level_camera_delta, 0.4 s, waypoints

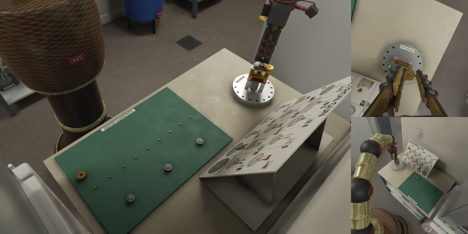R 303 513 686, -1 100 0, 38 0 92, 29. Base. Camera 666, 2 78 63, 100 -2 0

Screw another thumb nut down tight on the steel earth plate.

R500500500500500500492 B500500500
